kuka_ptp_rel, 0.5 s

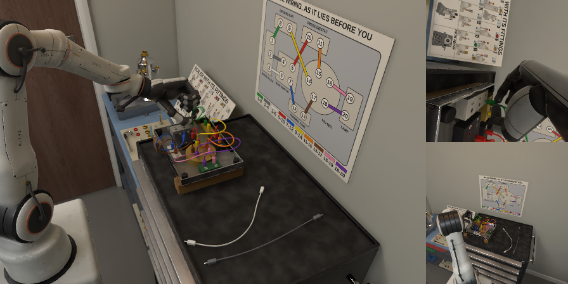R joints -46 11 118 -100 52 38, 596 265 93, 51 -62 -60, 77 64 0, 0, tips 24 52 155, 26 79 158, 9 62 105, -14 57 94, -30 55 85. Torso joints 527. Base. Camera 238 -651 740, 34 72 -60, 91 -42 0

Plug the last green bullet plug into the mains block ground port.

PTP_REL {A1 -0.02, A2 0.24, A3 0.14, A4 -0.37, A5 0.00, A6 0.52}
SET_thumb({thumb_x 1.9, thumb_y 18.7, thumb_z -9.6})
SET_index({index_x 2.4, index_y -15.3, index_z -10.6})
SET_middle({middle_x 0.3, middle_y 0.2, middle_z -8.1})
SET_ring({ring_x 0.1, ring_y 0.5, ring_z -7.2})
SET_little({little_x 0.6, little_y 2.2, little_z -6.0})
